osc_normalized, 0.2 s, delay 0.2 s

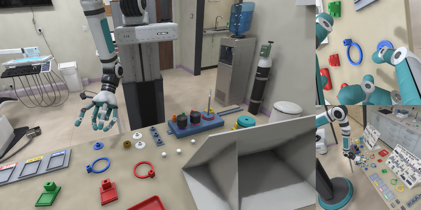R 502 -189 939, 65 -27 -71, -30 76 -57, 69, tips 0 -84 147, 22 -7 147, -13 -17 93, -13 18 147, -75 -24 147. Base. Camera 1064 8 1319, -87 7 -48, 12 99 -7

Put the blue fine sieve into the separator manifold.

[-0.002, 0.003, -0.086, 0.000, 0.000, 0.000, 0.13, 0.000, 0.000, 0.000, 0.000, 0.000, 0.000, 0.000, 0.000, 0.000, 0.000, 0.000, 0.000, 0.000, 0.000, 0.000, 0.000, 0.000, 0.000]
